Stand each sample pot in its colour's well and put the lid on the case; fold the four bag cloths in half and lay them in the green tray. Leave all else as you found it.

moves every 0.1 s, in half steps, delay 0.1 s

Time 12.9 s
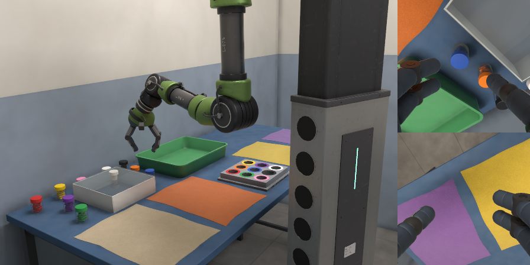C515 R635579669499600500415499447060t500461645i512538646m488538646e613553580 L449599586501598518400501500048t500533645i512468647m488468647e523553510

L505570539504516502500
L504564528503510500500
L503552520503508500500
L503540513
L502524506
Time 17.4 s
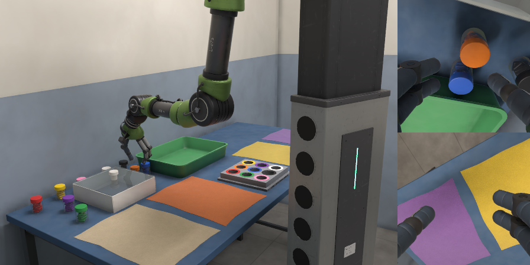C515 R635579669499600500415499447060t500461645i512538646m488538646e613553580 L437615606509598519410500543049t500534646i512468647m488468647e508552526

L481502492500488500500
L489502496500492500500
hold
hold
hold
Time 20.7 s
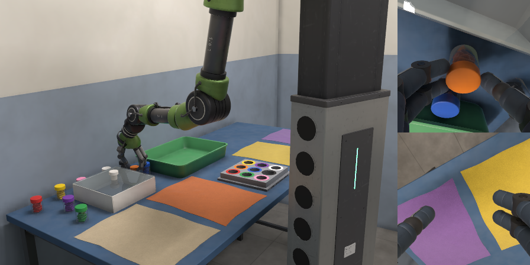C515 R635579669499600500415499447060t500461645i512538646m488538646e613553580 L434623605507598520407500536030t500525646i512478647m488478647e506552528

Lt500493498i500505498m500504498
Lt500488496i500508497m500507497
Li500509497m500508497
hold
hold
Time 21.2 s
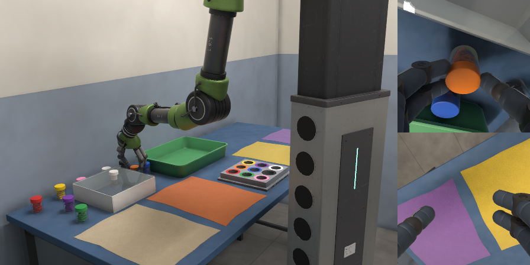C515 R635579669499600500415499447060t500461645i512538646m488538646e613553580 L434624605507598520407500536028t500524645i512478646m488479646e506552528

Lm500508498
hold
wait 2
L500484500
L500464500
L502436499
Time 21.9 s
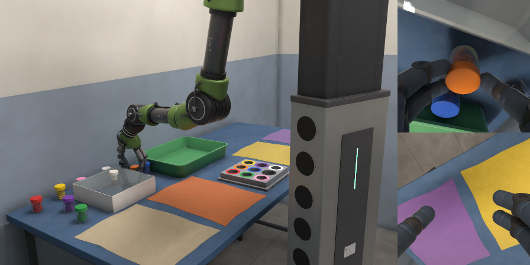C515 R635579669499600500415499447060t500461645i512538646m488538646e613553580 L434622605507598520407500536028t500524645i512478646m488479646e506552528

L504418499
L516412500
L534422501500502500500
L564448500500506500500
L590474501500508500500
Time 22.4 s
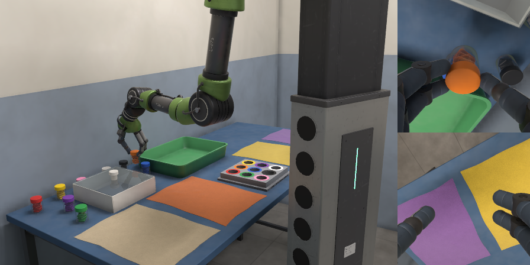C515 R635579669499600500415499447060t500461645i512538646m488538646e613553580 L436606606507598520407499537028t500524645i512478646m488479646e509552526

L606490503500508500500
L612496503500508500500
L615498504499508498500
L615500504499510498500
L616500505500510497500
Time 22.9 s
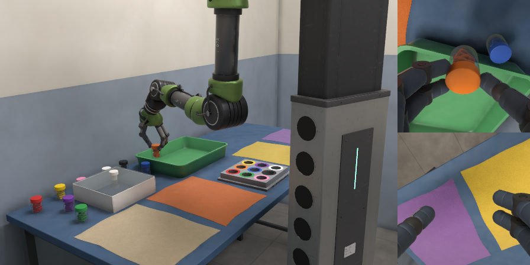C515 R635579669499600500415499447060t500461645i512538646m488538646e613553580 L461603607508598519409499543028t500524645i512478646m488479646e519554515

L615500504502508499500
L615498504502508499500
L615498504500508500500
L615498504499510498500
L615498504500510497500
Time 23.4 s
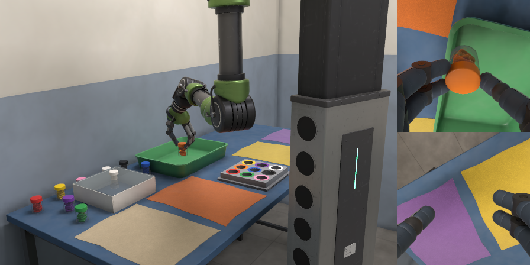C515 R635579669499600500415499447060t500461645i512538646m488538646e613553580 L484602608509598518412499548028t500524645i512478646m488479646e522553507

L615500504500510497500
L616500502500508497500
L616500502500508500500
L615498504500508500500
L613498505500510497500
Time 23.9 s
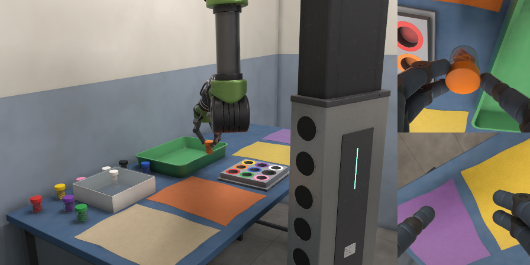C515 R635579669499600500415499447060t500461645i512538646m488538646e613553580 L509601609510598518415499553028t500524645i512478646m488479646e519553503

L611502504500510497500
L596518503
L578532502499506498500
L552546502
L534554501
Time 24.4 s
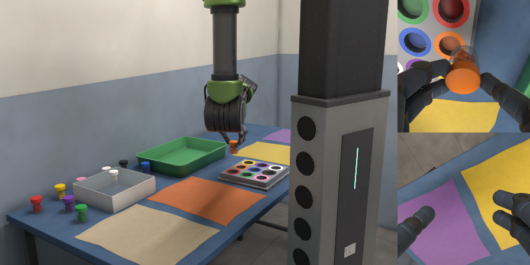C515 R635579669499600500415499447060t500461645i512538646m488538646e613553580 L532603609511598517419499558028t500524645i512478646m488479646e517553507

L520550500
L514540499
L507524499
hold
hold
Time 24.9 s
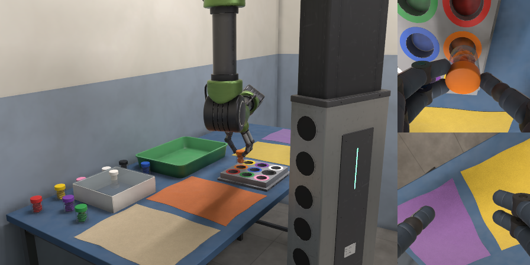C515 R635579669499600500415499447060t500461645i512538646m488538646e613553580 L537613610512598516419500559028t500524645i512478646m488479646e517553509

hold
L500502497
L500504497
L501508494502500499500
L501510494
L501512494
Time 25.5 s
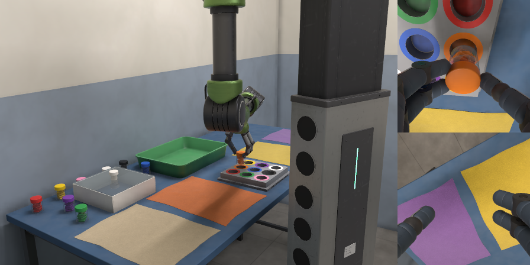C515 R635579669499600500415499447060t500461645i512538646m488538646e613553580 L537614609512598517419500559028t500524645i512478646m488479646e517553508

L500514497
L499514498
L500514500
L500512500
L502514499
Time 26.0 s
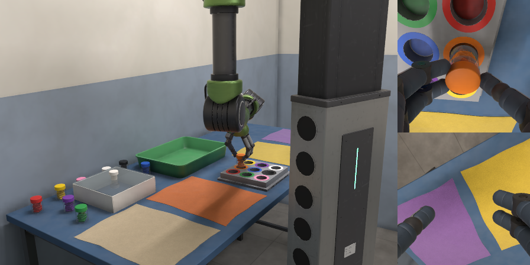C515 R635579669499600500415499447060t500461645i512538646m488538646e613553580 L537616609512598517419500559028t500524645i512478646m488479646e517553508

L500514497
L500514497
L499514498
L500514500
L500514500
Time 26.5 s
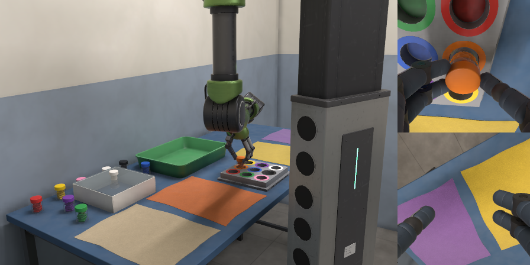C515 R635579669499600500415499447060t500461645i512538646m488538646e613553580 L537619609512598517419500559028t500524645i512478646m488479646e517553508

L500514500
L500512500
hold
L500504497
hold
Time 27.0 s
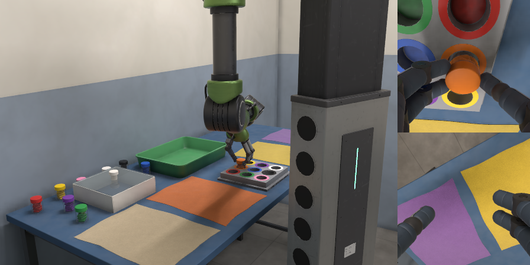C515 R635579669499600500415499447060t500461645i512538646m488538646e613553580 L537621609512598517419500559028t500524645i512478646m488479646e517553509

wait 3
L500504500
L500506500
hold
L499508498
L499502498
hold
Lt500491498m500509497
hold
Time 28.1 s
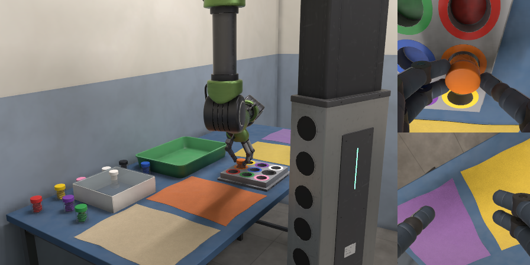C515 R635579669499600500415499447060t500461645i512538646m488538646e613553580 L537621609513598517419500559028t500524645i512478646m488479646e517553509

hold
L502502499
Lt500494499i500505499m500505499
Lt500499500i500501500m500501500
Lt500501500i500499500m500499500
Lt500502500i500497500m500497500
Lt500504500i500496500m500496500
Li500496500m500496500
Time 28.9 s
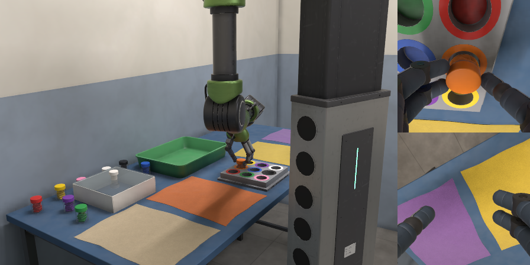C515 R635579669499600500415499447060t500461645i512538646m488538646e613553580 L537621609512598517419500559032t500526645i512477646m488477647e517553509

Li500496500m500496500
Lm500497500
hold
hold
Lm500499500
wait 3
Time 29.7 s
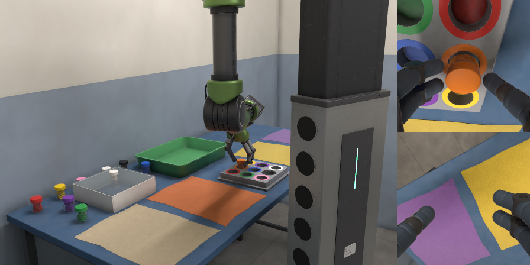C515 R635579669499600500415499447060t500461645i512538646m488538646e613553580 L537621609512598517419500559040t500529645i512472647m488472647e517553509

L499484498t500503500i500498500m500498500
L497466500
L489446499t500502500i500498500
L476440499
L447452501
L420470502500502500500
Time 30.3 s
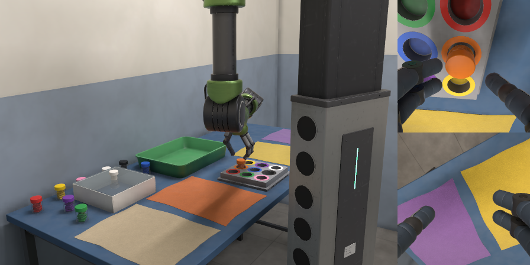C515 R635579669499600500415499447060t500461645i512538646m488538646e613553580 L536613609513598517419500559044t500532645i512470647m488470647e516553507

L398486504
L388494504501504502500
L386498504
L386500504
L384498505498502501500
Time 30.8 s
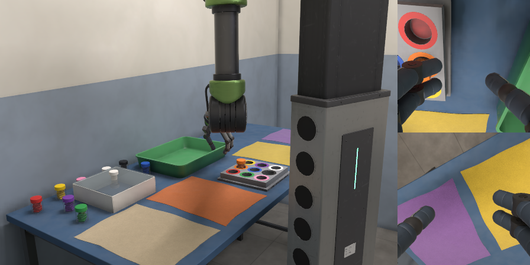C515 R635579669499600500415499447060t500461645i512538646m488538646e613553580 L515609610513598517421500561045t500532645i512470647m488470647e519553504

L384498505
L384498505501502502500
L384498505501502502500
L384498502501502502500
L386498504500502503500
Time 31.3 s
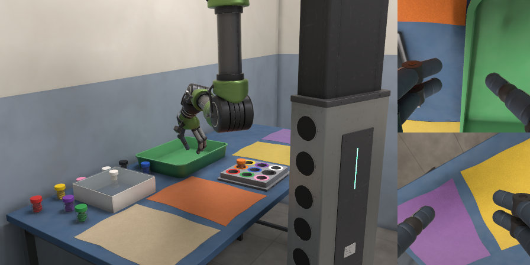C515 R635579669499600500415499447060t500461645i512538646m488538646e613553580 L487608612514598516422501562045t500532645i512470647m488470647e521553511

L386498504500502503500
L384498505
L384498505501502502500
L387500502501504502500
L396506503
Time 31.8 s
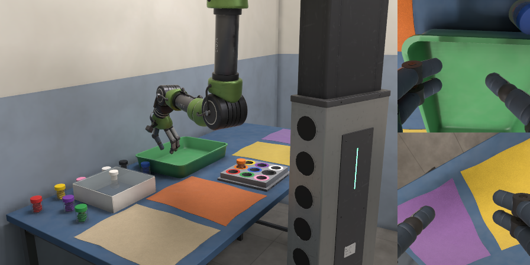C515 R635579669499600500415499447060t500461645i512538646m488538646e613553580 L461608613514598516423500564045t500532645i512470647m488470647e514553522

L407516502
L426528503
L442536500
L459534499
L472528500
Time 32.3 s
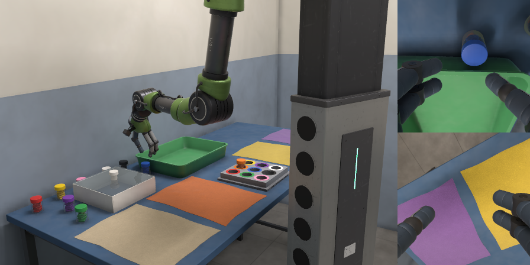C515 R635579669499600500415499447060t500461645i512538646m488538646e613553580 L443612614514598516424500565045t500532645i512470647m488470647e506552529

L486518498
L494510499
hold
hold
hold
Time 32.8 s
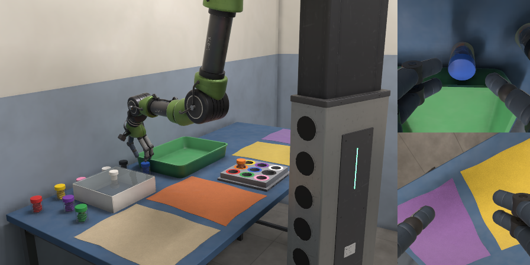C515 R635579669499600500415499447060t500461645i512538646m488538646e613553580 L441615614513598516424500564045t500532645i512470647m488470647e505551530

L502504499
L502508499
L503512500
L504514502
L504514502
L504514502
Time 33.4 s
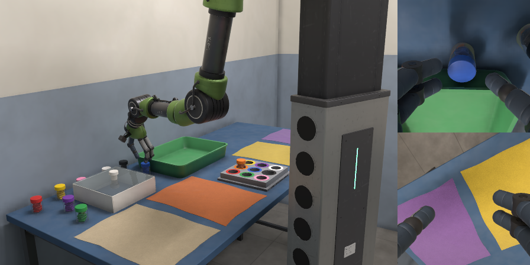C515 R635579669499600500415499447060t500461645i512538646m488538646e613553580 L441617614513598516424500564045t500532645i512470647m488470647e505551531

L504514502
L504514502
L503514500499500498500
L503514500
L504514502
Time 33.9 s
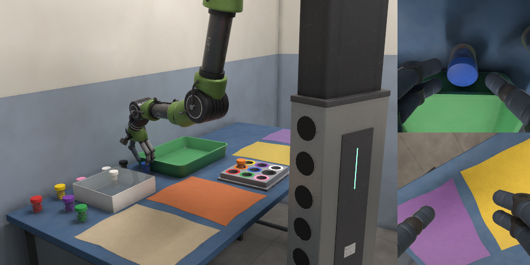C515 R635579669499600500415499447060t500461645i512538646m488538646e613553580 L442620615514598516424500564045t500532645i512470647m488470647e504551531

L504516502
L502514503
L504514502
L503512500
hold
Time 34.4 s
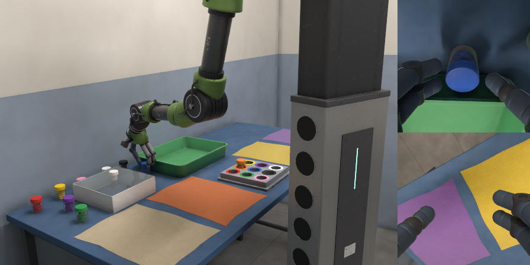C515 R635579669499600500415499447060t500461645i512538646m488538646e613553580 L442623615514598516424501564045t500532645i512470647m488470647e504551532

hold
hold
Lt500495500i500505500m500505500
hold
Lt500495500i500505500m500505500
Lt500495500i500505500m500505500
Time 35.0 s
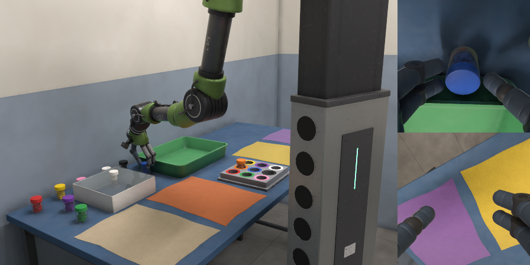C515 R635579669499600500415499447060t500461645i512538646m488538646e613553580 L443624615514598516424501564038t500528645i512473647m488473647e504551532

Lt500495500i500505500m500505500
Lt500495500i500505500m500505500
Lt500501500i500505500m500500499
Lt500497499i500501499m500503499
Lt500493498i500504499m500506499
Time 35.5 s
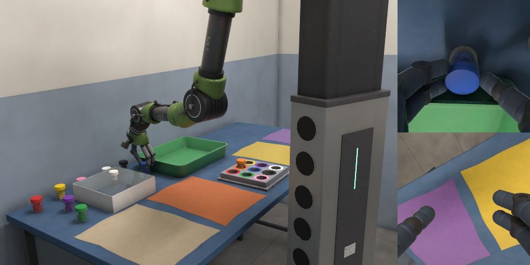C515 R635579669499600500415499447060t500461645i512538646m488538646e613553580 L443624615514598516424500564030t500525646i512478647m488476647e504551532

Lt500488496i500506498m500508498
Lt500488496i500508497m500509497
Lm500510497
Li500508498
hold
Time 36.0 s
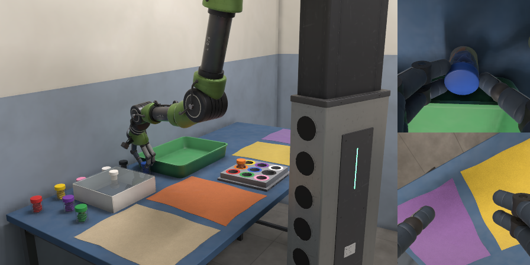C515 R635579669499600500415499447060t500461645i512538646m488538646e613553580 L443624615514598516424501564028t500523645i512479646m488477647e504551532

hold
hold
L501484494
L500466490
L498440484
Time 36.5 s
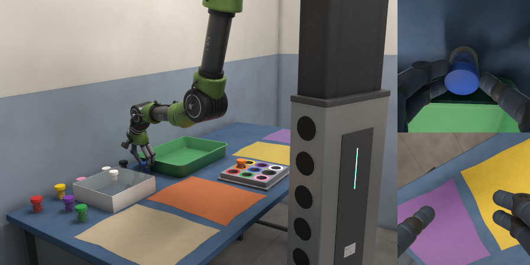C515 R635579669499600500415499447060t500461645i512538646m488538646e613553580 L442622615514598516424500564028t500523645i512478646m488477647e505551531

L501422479
L509416475500498500500
L524420476
L552446479
L580468482
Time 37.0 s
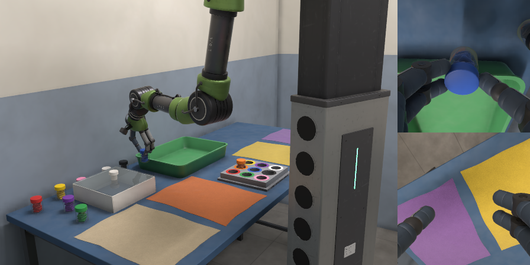C515 R635579669499600500415499447060t500461645i512538646m488538646e613553580 L444607611513598516423500564028t500523645i512478646m488477647e508552527

L601488486500498500500
L610496487
L613498488500498500500
L613500488
L613500488499498498500
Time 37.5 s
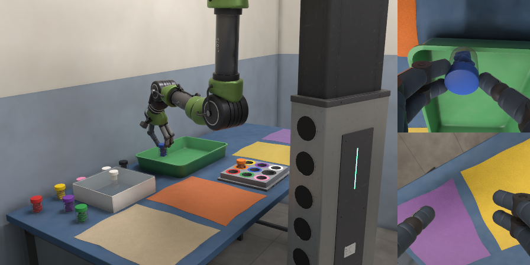C515 R635579669499600500415499447060t500461645i512538646m488538646e613553580 L467603608512598516422499563028t500523645i512478646m488477647e520554514

L613500488
L613498488
L613498488500498500500
L613498488
L611500489502498499500
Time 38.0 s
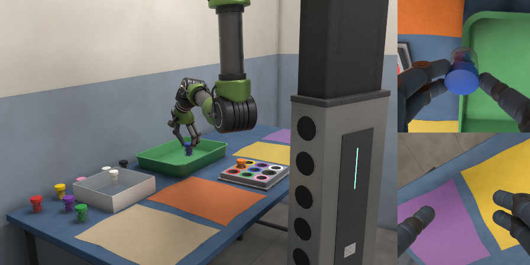C515 R635579669499600500415499447060t500461645i512538646m488538646e613553580 L492602606512598516421500562028t500523645i512478646m488477647e522553502

L611500489
L611500489500498497500
L613498488499498498500
L613498488
L613498488500498500500
